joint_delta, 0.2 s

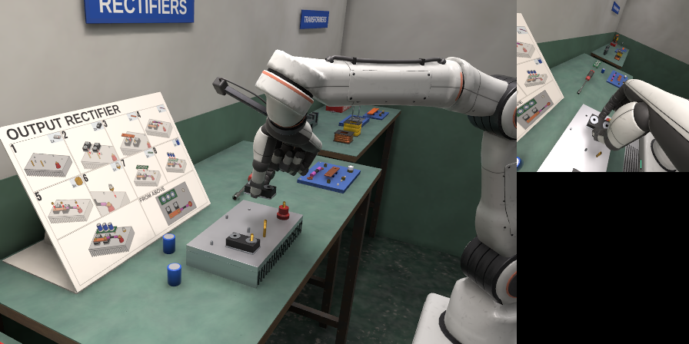R joints -45 9 81 -88 130 82, 523 222 137, 27 -3 -96, 10 -99 6, 12, tips 22 43 176, 22 87 178, 9 64 89, -14 61 79, -31 60 72. Torso joints 256. Base. Camera 155 950 476, 43 -83 -36, -87 -48 6

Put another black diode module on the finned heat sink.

R473532461478560494488t503527491i505473490m500500500r500500500l501499500 B500500500
